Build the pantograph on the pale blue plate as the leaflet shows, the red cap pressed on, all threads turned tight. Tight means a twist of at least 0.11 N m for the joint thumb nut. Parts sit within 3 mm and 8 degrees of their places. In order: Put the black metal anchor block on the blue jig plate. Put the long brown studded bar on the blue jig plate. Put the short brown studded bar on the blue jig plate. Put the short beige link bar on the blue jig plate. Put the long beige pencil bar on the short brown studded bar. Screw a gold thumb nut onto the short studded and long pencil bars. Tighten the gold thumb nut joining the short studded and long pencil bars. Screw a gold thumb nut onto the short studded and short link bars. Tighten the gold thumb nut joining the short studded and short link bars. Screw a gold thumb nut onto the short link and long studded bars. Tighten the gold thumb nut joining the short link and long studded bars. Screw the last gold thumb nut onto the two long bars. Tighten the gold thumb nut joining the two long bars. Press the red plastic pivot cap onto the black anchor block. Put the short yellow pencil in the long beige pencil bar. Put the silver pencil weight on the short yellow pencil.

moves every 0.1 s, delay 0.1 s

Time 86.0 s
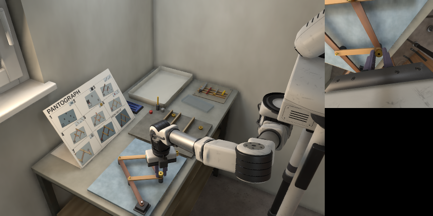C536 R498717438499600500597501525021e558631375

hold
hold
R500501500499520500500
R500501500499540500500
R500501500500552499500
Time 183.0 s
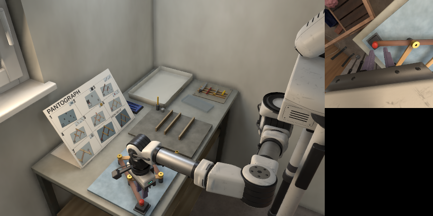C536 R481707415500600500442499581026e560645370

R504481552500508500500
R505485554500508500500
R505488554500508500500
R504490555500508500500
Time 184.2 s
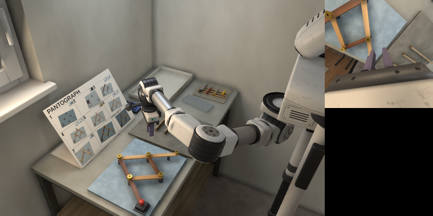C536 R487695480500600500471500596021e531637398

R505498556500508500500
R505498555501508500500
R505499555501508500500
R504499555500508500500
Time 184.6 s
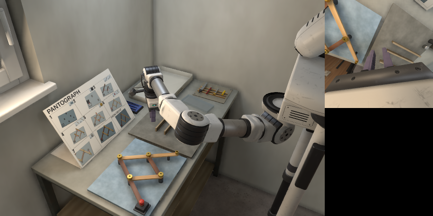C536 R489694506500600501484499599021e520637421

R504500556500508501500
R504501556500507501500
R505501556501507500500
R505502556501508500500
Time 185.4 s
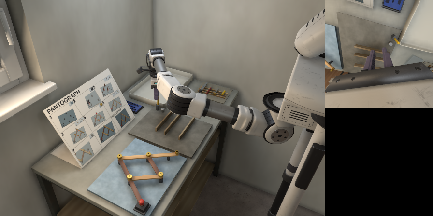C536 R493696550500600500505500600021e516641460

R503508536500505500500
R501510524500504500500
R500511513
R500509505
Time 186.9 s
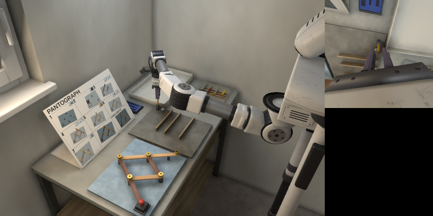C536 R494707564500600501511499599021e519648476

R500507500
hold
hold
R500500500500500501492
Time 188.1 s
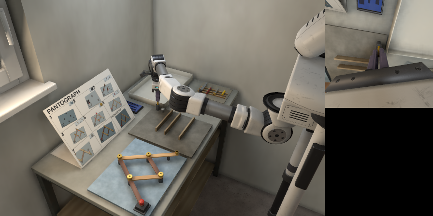C536 R494711564500600501511499599006e519650475

hold
R500489500
R500477500
R500469498
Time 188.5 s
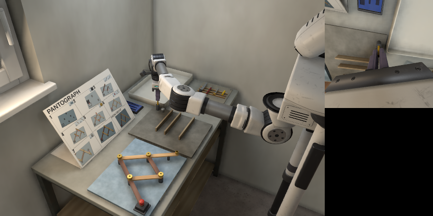C536 R494706564500600501511499599006e519648475

R502468492
R505472477
R509476461
R511482451
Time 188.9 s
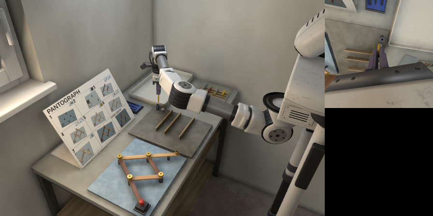C536 R495696557499600501511499599006e518642471

R512488448
R512492448499500499500
R513494448
R513496447
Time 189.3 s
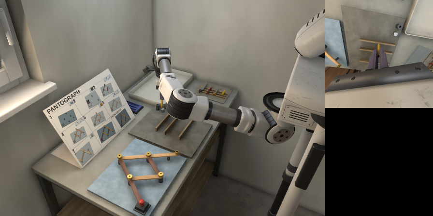C536 R500691536499600501511499599006e516637449

R512497446
R512498446
R513499447499500499500
R513500447
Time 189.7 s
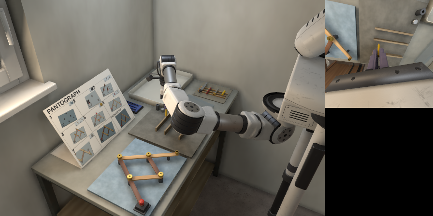C536 R505689514499600501511499599006e519635427

R512501447
R512502447
R513503448
R512505450499500499500
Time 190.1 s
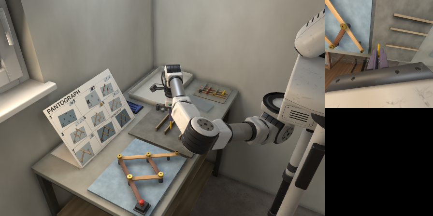C536 R511690490500600501511499599006e530636400

R511507452
R510508459
R508509467
R505512479
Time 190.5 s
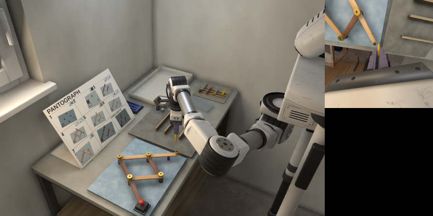C536 R515693472500600500511500599006e541640385

R502513489
R501510496
R501505499
R500502500
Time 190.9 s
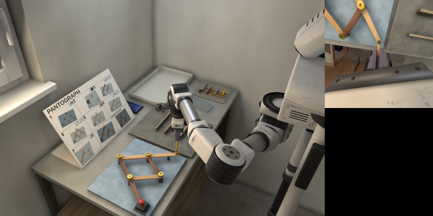C536 R516697469500600500511500599006e543642383

hold
hold
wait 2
R500503501501500500500
R501506501
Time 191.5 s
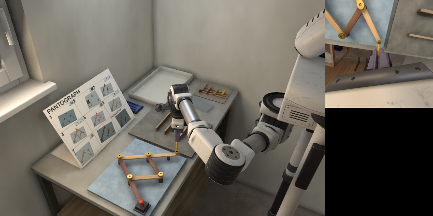C536 R516697469500600500511500599006e543642383

R501508500
R500508500
R500509500
R500510500
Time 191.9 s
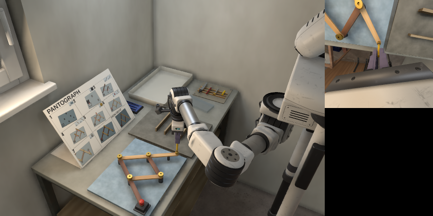C536 R516701469500600501511499599006e543644383

R500511500
R500512500
R500513500
R500513500501500499500
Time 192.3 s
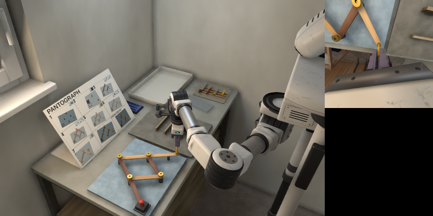C536 R516706469500600500511499599006e542646382

R500512500
R500510500
R500506500
R500504500
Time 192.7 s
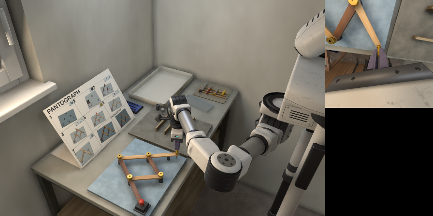C536 R516710469501600501511499599006e542649382

hold
hold
hold
R500491500
R500482500
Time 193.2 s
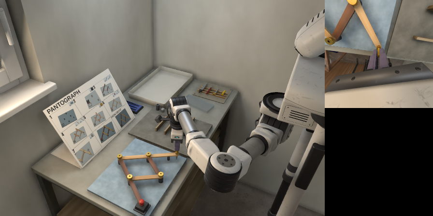C536 R516711469501600501511499599006e542649382

R500477500
R500477500499500501500
R500478500
R501481500
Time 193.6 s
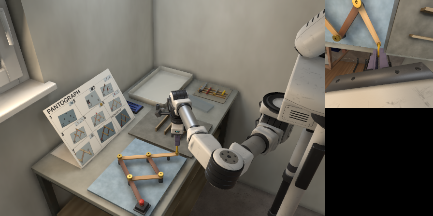C536 R516702469501600501511499599006e543645382

R500488500
hold
R500500500
hold
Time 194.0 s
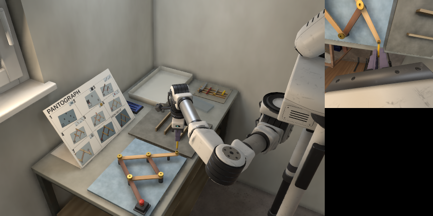C536 R516697469500600501511499599006e543642383

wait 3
R500504500
R500508500
R500509500
R500508500
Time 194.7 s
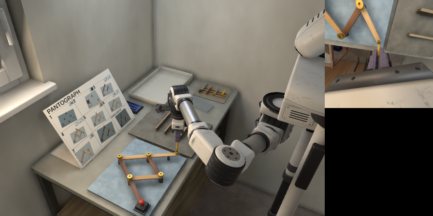C536 R516699469500600501511499599006e543643383

R500509500
R500510500
R500511500
R500512500500500499500
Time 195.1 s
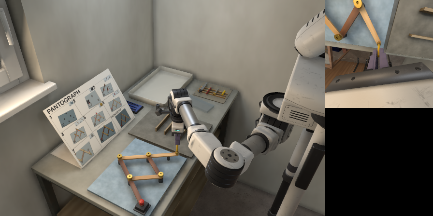C536 R516703469500600501511499599006e543645382

R500513500
R499513500
R500512500
R500510500
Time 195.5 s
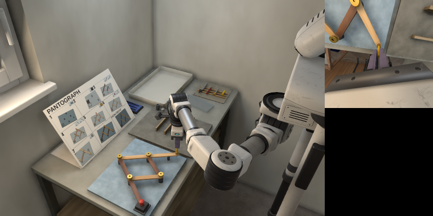C536 R516709469501600501511499599006e542648382

R500507500
R500504500
R500501500501500500500
hold
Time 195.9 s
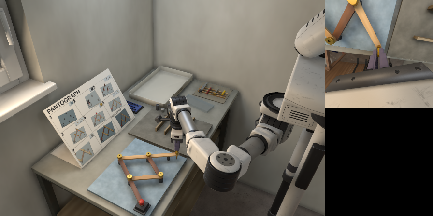C536 R516711469501600500511499599006e542649382

hold
hold
R500501501500500500509
hold
hold
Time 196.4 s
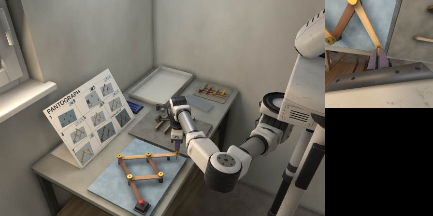C536 R516711469501600501511499599006e542649382

hold
R500493499
R500482499
R498475508
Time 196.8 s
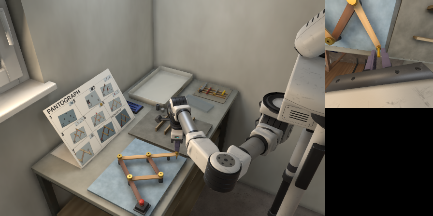C536 R516709469501600501511499599015e542648382

R495473523500501500500
R493477538499502500519
R492484548499502500500
R491490553500502500500
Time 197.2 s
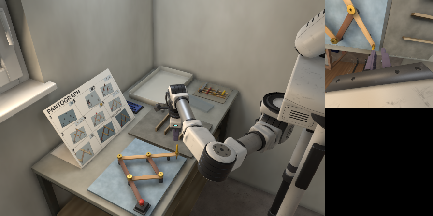C536 R514700478501600501513499599015e536643390

R491495555501502500500
R491497555500502501500
R491500555500502501500
R490502555500502501500
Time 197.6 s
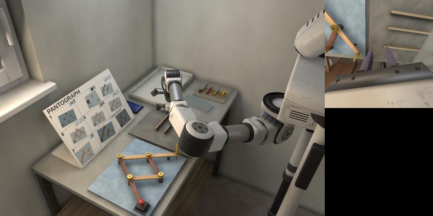C536 R510697503501600500516500599034e521640416

R490503555501502501500
R491505555501502501500
R491508554501502500500
R490511554500503500500
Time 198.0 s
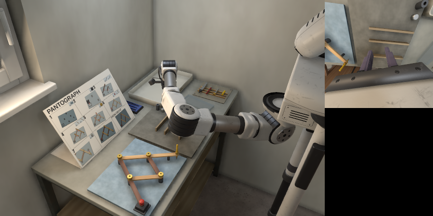C536 R506698526501600501519499598034e516642439

R490513553500503501500
R491517551
R492522547501502501500
R493526539501502501500
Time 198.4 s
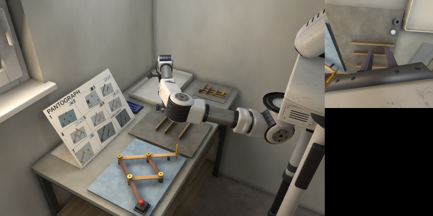C536 R503703546501600500522500598034e515645456

R494528529501502501500
R496527518
R498523508
R499516502
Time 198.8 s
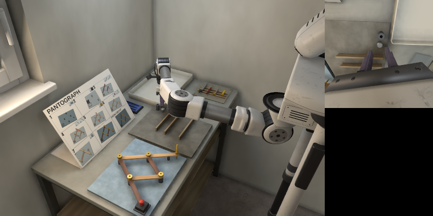C536 R501714559500600500524499597034e517651469

R500509500
hold
hold
hold
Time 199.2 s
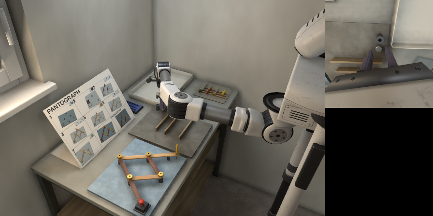C536 R501718559500600501524499597034e516654470

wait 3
R499506500
R499513500
R499518500
R500517500
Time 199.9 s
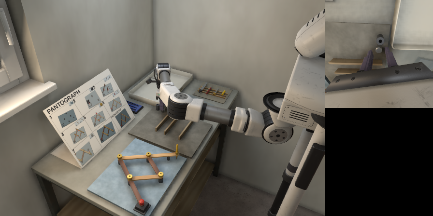C536 R501721559500600501524499597034e516655470

R500511500
R500505500
hold
hold
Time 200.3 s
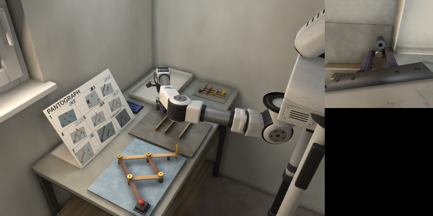C536 R501726559500600501524499597034e516657470

R500500500499500500492
hold
hold
hold
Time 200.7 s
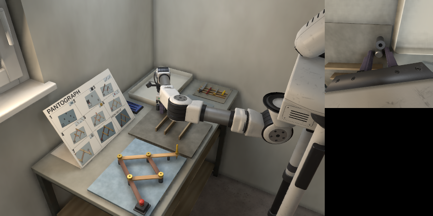C536 R501726559500600500524500597034e516657470

R500500500501500500492
hold
R500500500500500500492
hold
